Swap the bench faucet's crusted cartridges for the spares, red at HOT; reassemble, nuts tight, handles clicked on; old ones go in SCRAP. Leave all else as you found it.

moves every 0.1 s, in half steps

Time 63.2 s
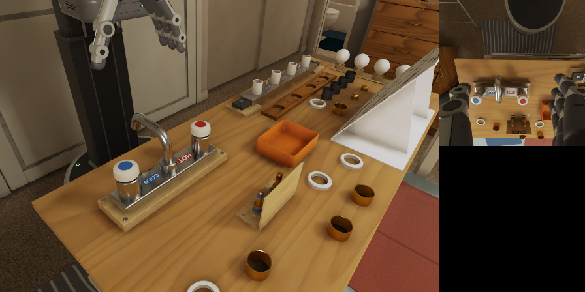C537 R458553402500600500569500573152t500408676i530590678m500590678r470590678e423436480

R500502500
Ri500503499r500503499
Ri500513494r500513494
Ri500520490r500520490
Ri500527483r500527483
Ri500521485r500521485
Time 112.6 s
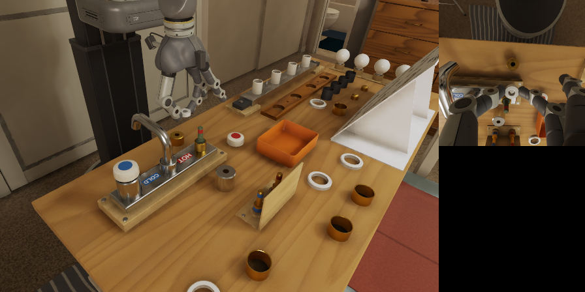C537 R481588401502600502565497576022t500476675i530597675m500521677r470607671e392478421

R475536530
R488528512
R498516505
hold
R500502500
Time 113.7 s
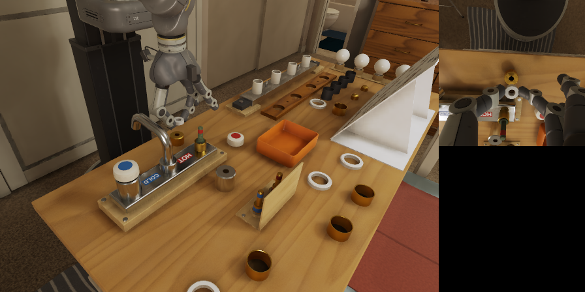C537 R477599407502600503565496576022t500476675i530595677m500521677r470607671e391481419

R498554501e503532483
R500544500
R500526500t500507498m500490497r500501499
R500512500t500502499m500496499r500501500
R500504500499498498500t500499500m500501500
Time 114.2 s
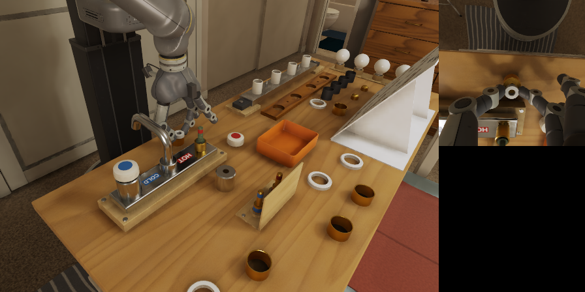C537 R476608407502600503565496576022t500476675i530595677m500522678r470605672e392487416

Rt500498500m500502500r500501499
R500502500500500500500t500497500m500503500
Rt500497500
Rm500502500
R500500500t500498500i500514493m500502500r500508494
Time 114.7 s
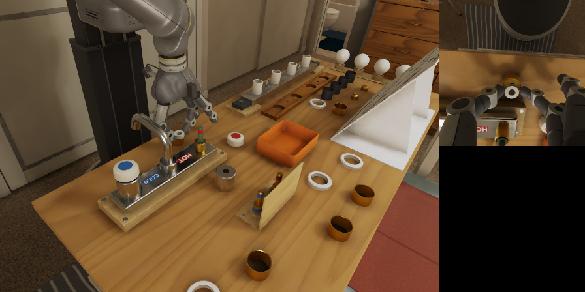C537 R477608407503600503565496576030t500472676i530595677m500525678r470606671e392487416

R500488500502500499500i500517491r500513491
R502470499504500498500t500504500i500527482m500496500r500517487
R506442490503504496500t500502499i500518486m500496499r500510491e483474519
R515422480503506496500t500502500i500512490m500498500r500506495e488468521
R533422457505508497500t500502500i500504496m500497500r500502498e511474508
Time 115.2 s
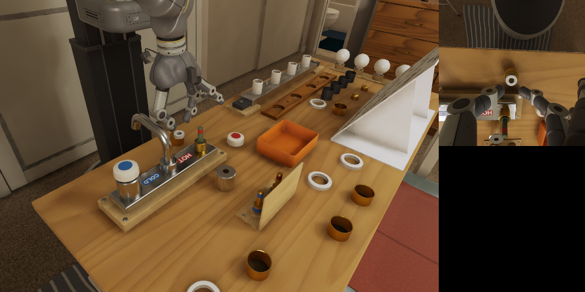C537 R478595404505600505566493575026t500474675i530622659m500523677r470623658e389482420

R553434439505510497500t500505499i500497503m500492498r500497503e531488491
R556456437503510496500t500501500i500501499m500499500r500500499e539500483
R544476445503506496500t500504499i500498502m500494498r500498502e536506483
R531492463502504499500t500499501i500502498m500504501r500502498e526508485
R518504478i500502498r500505496
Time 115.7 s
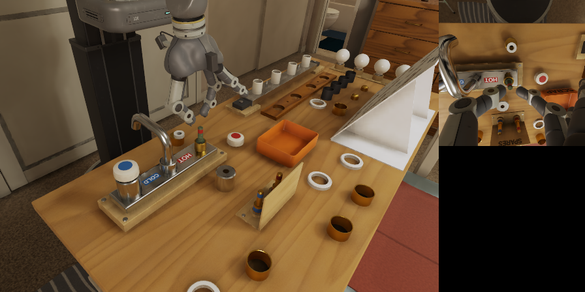C537 R490584390508599508571489569018t500477675i530623659m500518676r470621660e398482416

Rr500504496
Rr500502498
hold
hold
R502514499
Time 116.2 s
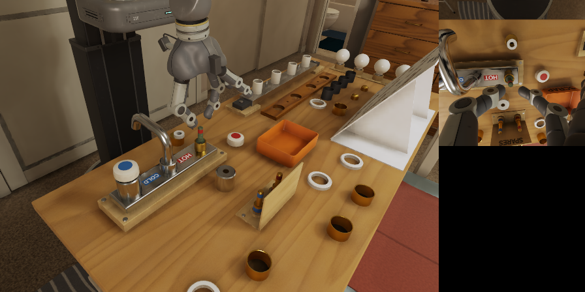C537 R491584389508599508571489569023t500475676i530625657m500522678r470625657e399483415

R500526500
R500538500
R501544502t500504500m500497501
R500538500t500505500m500496501
R500524500t500505500m500496500
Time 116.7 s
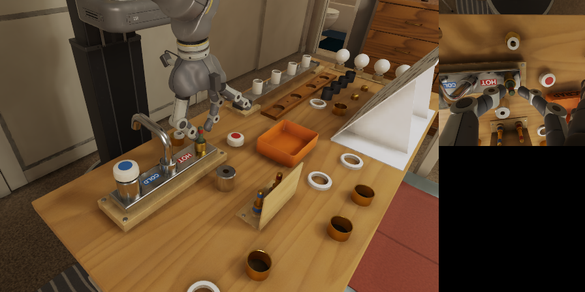C537 R492593389507599508571489569021t500477676i530625657m500521678r470625657e400487413

R500512500t500505500m500494500
Rt500505500m500494500
Rt500505500m500495500
Rt500499500m500494500
Rt500507497i500499501m500488495r500499501
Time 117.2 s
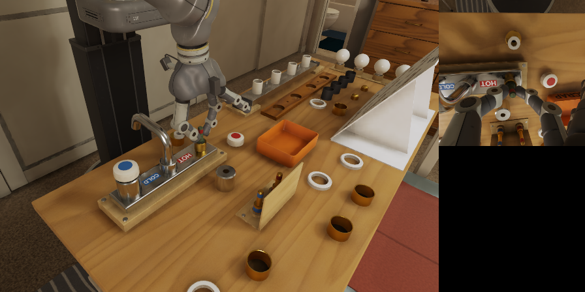C537 R492595389508599508571489569009t500482676i530625657m500514679r470625657e401487413

Rt500522489i500494505m500467481r500494505
Rt500535480i500493506m500451465r500493506
Rt500538477i500492506m500448460r500492506
R500490500i500492506r500492506e493498503
R500478500i500492506m500447460r500492506
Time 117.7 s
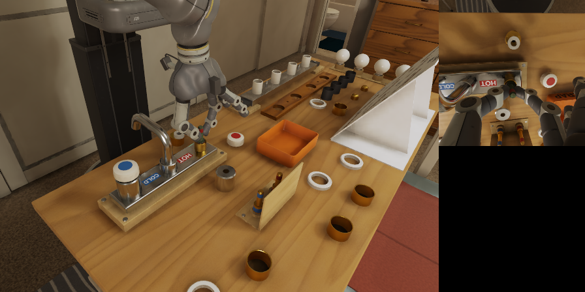C537 R492594389508599508571489569004t500485675i530614665m500512678r470614665e400488413

R498468501i500492505r500492505
R498464501i500492505r500492505
R500462500i500492505r500492505
R500468500i500492505r500492505
Ri500492504m500447459r500492505
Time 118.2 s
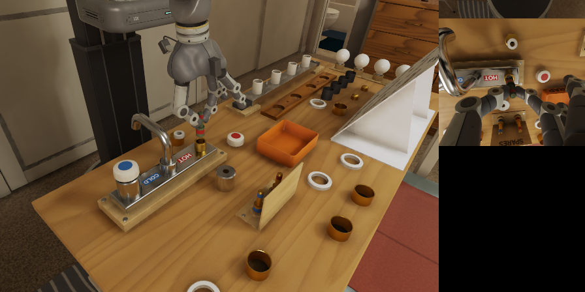C537 R491585389508599507571489569004t500485675i530602673m500513678r470602673e399483415

R501504502i500493504r500494503
Ri500494503
hold
R500500500t500534480i500497501m500449463r500498501
R507490501t500530484i500497501m500455470r500496501
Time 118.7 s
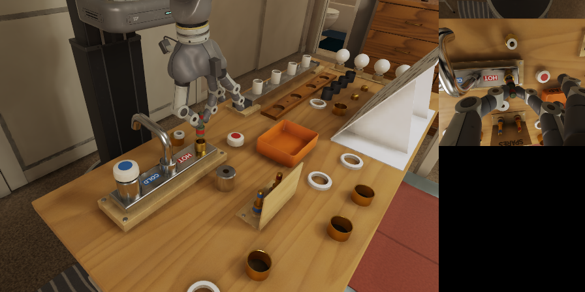C537 R492585389508599508571489569004t500485675i530594677m500513678r470596676e399483415

R519480506498502501500t500525487i500496501m500461476r500496502
R550482520t500520491i500497501m500468482r500496502e535492494
R582488531498504501500t500515494m500475488r500498501e561500484
R603496534499506503500t500513495i500501500m500478490r500499500e583504479
R613504541499504503500t500512495i500502499m500480491r500501499e598506481
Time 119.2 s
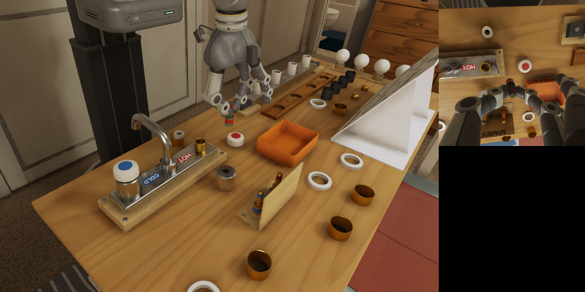C537 R511582396506600506574491567005t500484675i530592677m500513678r470592678e413482413

R614512542498506501500t500511495i500502499m500481491r500502499e601514484
R613516541496506502500t500511496i500502499m500483492e602516490
R610518540498506501500t500510496e603518497
R606522540497506499500m500484493e598524501
R588524531497504499500
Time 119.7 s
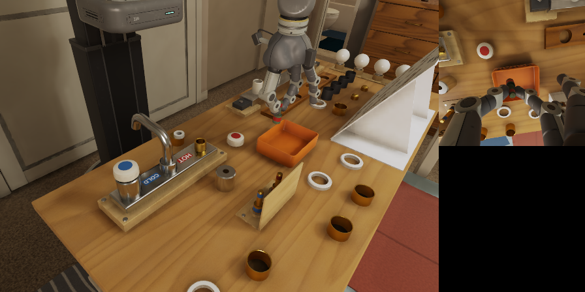C537 R542587408504600504578494563006t500484676i530594676m500513678r470594677e442487411

R567524523m500485493
R543520515
R521516507499502498500t500509496
R508510503
hold
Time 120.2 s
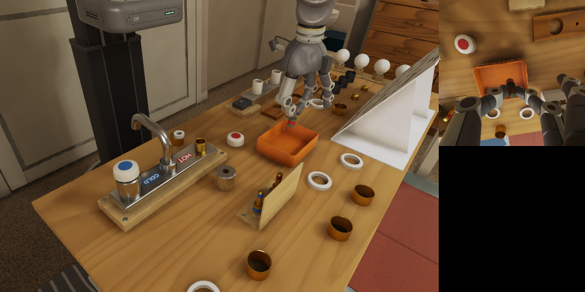C537 R551590411505600504579494561006t500483675i530594676m500513678r470594677e453491412

Rm500485494
hold
R497504499
R497512499
R496522500
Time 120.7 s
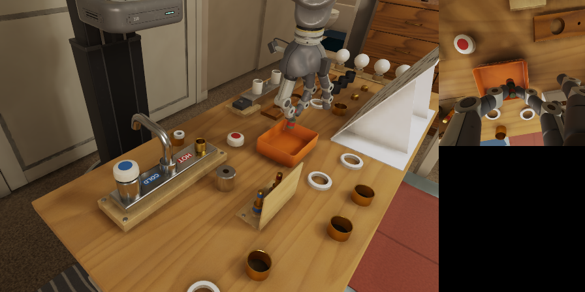C537 R550592411505600504579494561006t500483675i530594676m500513678r470594677e453492412

R496536500e498522492
R495548498
R497546499
R500536500
R500524500
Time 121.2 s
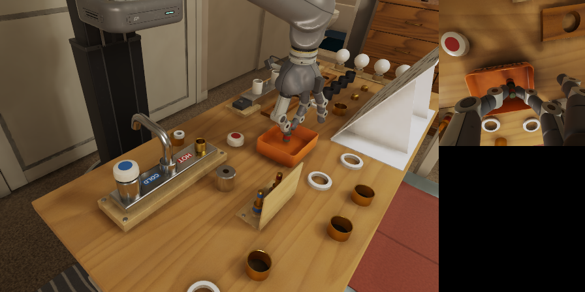C537 R549603411505600504579494562006t500483675i530594676m500513678r470594677e454498410

R497516499t500507498m500489496
R500508500500498500500t500502499m500496498
R500504500t500499500m500501500
Rt500498500m500502500
Rt500497500m500503500
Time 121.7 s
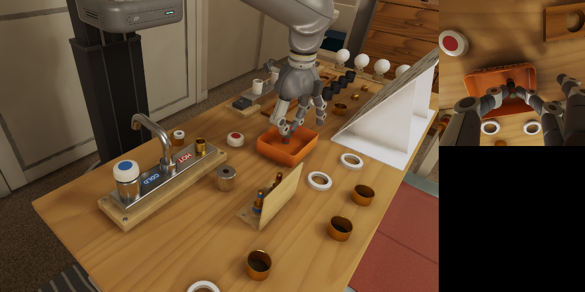C537 R549604410505600504578494562010t500482676i530594676m500515678r470594677e454499410

Rt500496500m500504500
hold
Rm500502500
Ri500506497m500502500r500506497
R500496500i500518491r500517491
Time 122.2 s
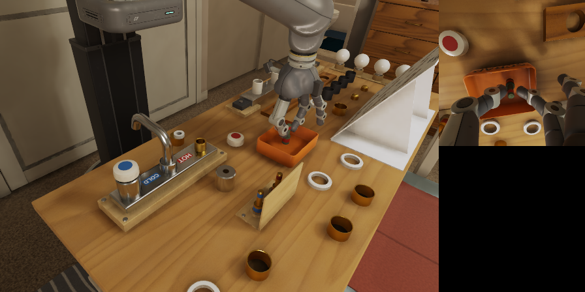C537 R549604410505600504578494562018t500478676i530597675m500519678r470597675e454499410

R500482500i500520489r500520489
R500466500t500497500i500519488m500503500r500519488
R498452501i500514490r500515489e488476503
R490448494500502500500i500509492r500510492
R475456476i500505495r500506495
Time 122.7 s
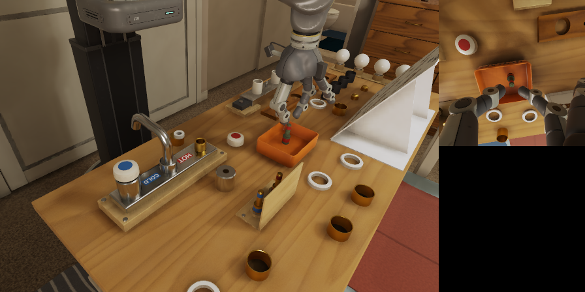C537 R548594410505600503578494562023t500476676i530621660m500522678r470622660e451493411

R458470454500502500500i500504496
R443480428500504500500i500505496
R442490408501506502500e452498492
R451498395501506502500i500505496e466514490
R465508392500504500500i500502498
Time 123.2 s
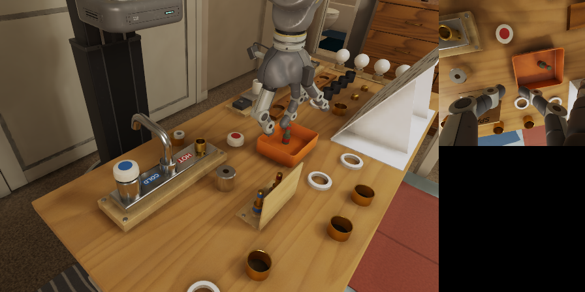C537 R534588385505600504581493558024t500475676i530625657m500523678r470624657e440491409

R480512394500504500500
R492512402500504500500r500500499
R504514420498504501500i500502498
R508514443r500501498
R508512465i500503497r500503497
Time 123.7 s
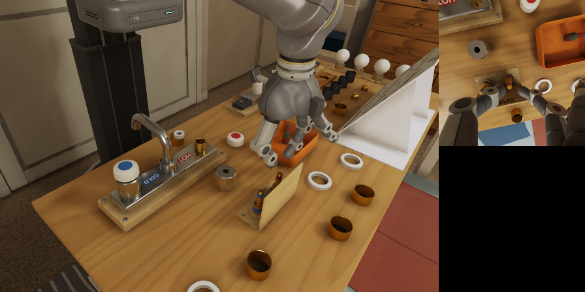C537 R533591363505600504582493556024t500475676i530622659m500523678r470620661e446498408

R505508482r500503497
hold
Rr500503497
Rr500503497
Rr500503497
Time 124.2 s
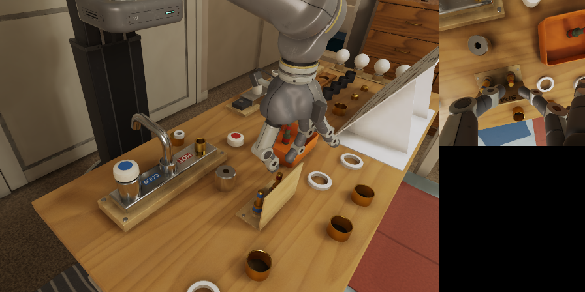C537 R534592362505600503582494556024t500475676i530622659m500523678r470618663e447499408

R502508499r500503497e501510497
R502522499r500504497
R502536499
R503548501
R501548502t500505500i500502498m500494500r500506494
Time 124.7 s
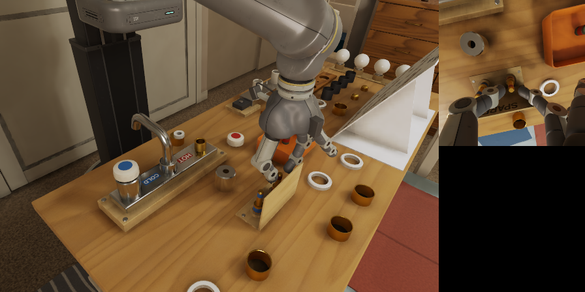C537 R534600362505600503582494556024t500475676i530622659m500522678r470620661e448504407

R500538500
R497520499t500505500m500494500
R498508501t500505500i500503497m500494499
Rt500505500m500494499
Rt500505500m500494500
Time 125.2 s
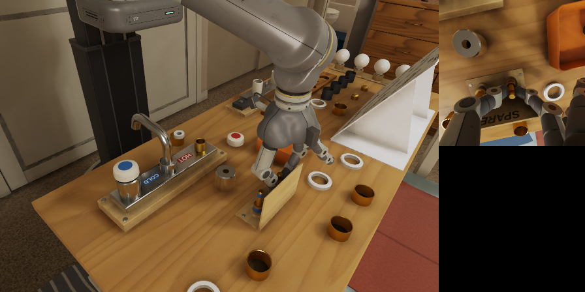C537 R534604362505600503582494556009t500482676i530621660m500514678r470619662e448507407

R500502500t500501499m500497499
Rt500504498i500502498m500492496r500503497
Rt500508496i500498502m500487493r500499501
Rt500509496i500494505m500486494r500495504
Rt500510496i500492506r500494505
R500496500t500509497i500492506r500493505
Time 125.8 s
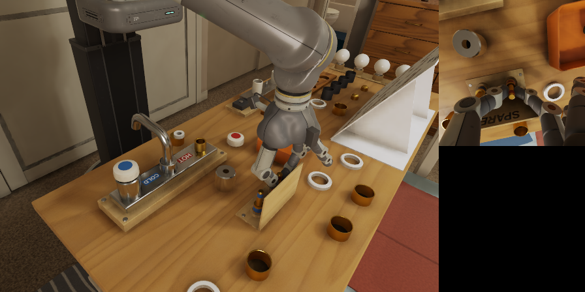C537 R534604362505600503582494556006t500483675i530615665m500513678r470615666e448507407

R500482500i500494504
R496464502i500495503r500497502
R490446507i500496503e483466502
R471440518i500495503r500501499e456456501
R440446540e421442503
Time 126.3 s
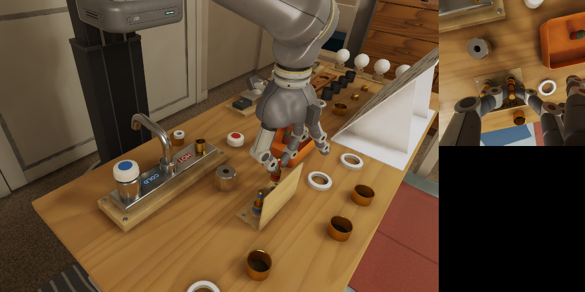C537 R531593364505600503582494556006t500483675i530607671m500513678r470606672e443499407

R414458555i500499500
R402472563i500498501
R401486566i500497502e394452520
R404494564e399462525
R411500559e413470527
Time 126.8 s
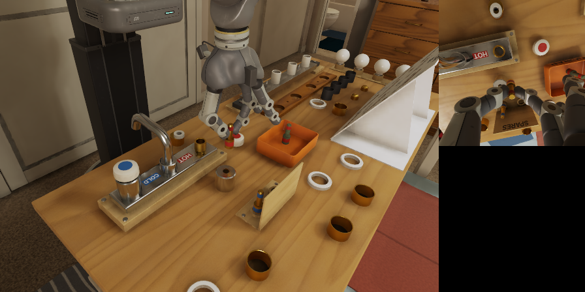C537 R508586379506600502582494556006t500483675i530603673m500513678r470603673e414484411

R426504549i500500499
R446508535
R467512523i500499500
R483510511i500495502
R493506503503500501500
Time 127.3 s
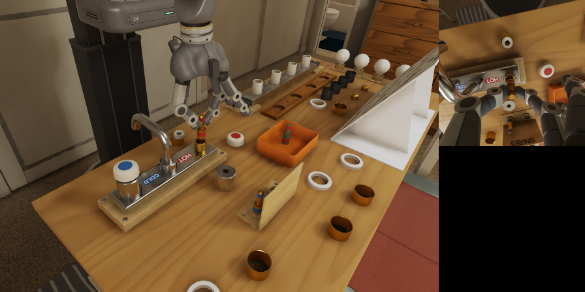C537 R492587389506600503582494556006t500483675i530600674m500513678r470603674e402480416

R498502501
Ri500497501
hold
R500506500
R502516499
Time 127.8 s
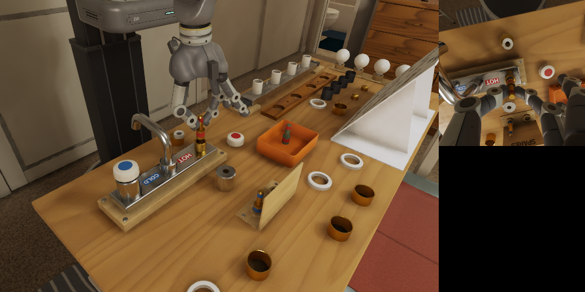C537 R492588389505600504582494556006t500483675i530595676m500513678r470603674e402481416

R502522499
R500520500
R500514500
hold
hold
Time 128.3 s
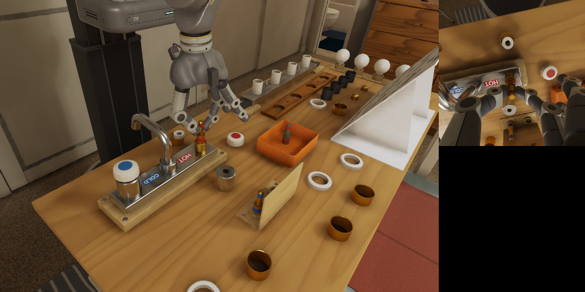C537 R492591389505600504583494556006t500483675i530594676m500513678r470603674e402482415

R498510501501500497500t500512495i500503499m500481492r500506496e490512498
R496512500503500496500t500524488i500506497m500464479r500508495
R496516500505500496500t500535479i500505498m500449463
R498518501504500494500t500536478i500501500m500448461r500505497
R498526501502500495500i500497501m500448461r500501499
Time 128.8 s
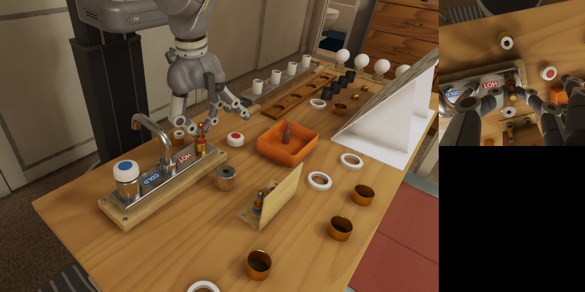C537 R491592389509599506582489556004t500485674i530600674m500513677r470609669e399486414

R498532501503500496500i500496502r500499501
R500534500t500534480m500447460r500499501
R499530503502500499500i500498501r500497502
R499522503r500499501
hold
